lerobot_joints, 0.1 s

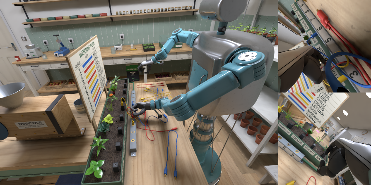R joints 104 85 -126 135 7 -49 89, 444 -332 175, 36 0 -93, 93 0 36, 12, tips 17 28 106, 18 66 108, 6 44 74. L joints 67 13 -117 88 -23 -84 37, 545 70 74, 80 56 -21, -57 82 0, 0, tips 17 -37 106, 19 -55 108, 6 -44 71. Torso joints 380. Base. Camera 479 717 652, 1 -84 -54, -100 3 -7
{"right_j1.pos": 103.8, "right_j2.pos": 84.6, "right_j3.pos": -126.4, "right_j4.pos": 135.0, "right_j5.pos": 6.6, "right_j6.pos": -49.3, "right_j7.pos": 88.7, "right_grip.pos": 13, "right_thumb_x.pos": 17.4, "right_thumb_y.pos": 27.6, "right_thumb_z.pos": 106.5, "right_index_x.pos": 17.7, "right_index_y.pos": 65.8, "right_index_z.pos": 108.0, "right_middle_x.pos": 6.2, "right_middle_y.pos": 43.6, "right_middle_z.pos": 74.2, "left_j1.pos": 67.5, "left_j2.pos": 12.5, "left_j3.pos": -117.1, "left_j4.pos": 88.3, "left_j5.pos": -22.6, "left_j6.pos": -83.6, "left_j7.pos": 37.2, "left_grip.pos": 0, "left_thumb_x.pos": 17.4, "left_thumb_y.pos": -37.3, "left_thumb_z.pos": 105.7, "left_index_x.pos": 19.2, "left_index_y.pos": -55.5, "left_index_z.pos": 107.7, "left_middle_x.pos": 6.1, "left_middle_y.pos": -43.5, "left_middle_z.pos": 71.1, "t1.pos": 379.6, "forward.pos": 0.0, "left.pos": 0.0, "turn_left.pos": 0.0}

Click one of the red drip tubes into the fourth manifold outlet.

{"right_j1.pos": 103.8, "right_j2.pos": 84.6, "right_j3.pos": -126.4, "right_j4.pos": 135.0, "right_j5.pos": 6.6, "right_j6.pos": -49.3, "right_j7.pos": 88.7, "right_grip.pos": 13, "right_thumb_x.pos": 17.0, "right_thumb_y.pos": 26.8, "right_thumb_z.pos": 107.0, "right_index_x.pos": 17.6, "right_index_y.pos": 66.0, "right_index_z.pos": 108.1, "right_middle_x.pos": 6.2, "right_middle_y.pos": 43.6, "right_middle_z.pos": 74.3, "left_j1.pos": 67.4, "left_j2.pos": 12.5, "left_j3.pos": -117.1, "left_j4.pos": 88.2, "left_j5.pos": -22.5, "left_j6.pos": -83.5, "left_j7.pos": 37.2, "left_grip.pos": 1, "left_thumb_x.pos": 19.4, "left_thumb_y.pos": -48.4, "left_thumb_z.pos": 99.1, "left_index_x.pos": 21.2, "left_index_y.pos": -43.0, "left_index_z.pos": 100.2, "left_middle_x.pos": 6.1, "left_middle_y.pos": -43.5, "left_middle_z.pos": 68.0, "t1.pos": 379.5, "forward.pos": 0.1, "left.pos": 0.0, "turn_left.pos": 0.0}
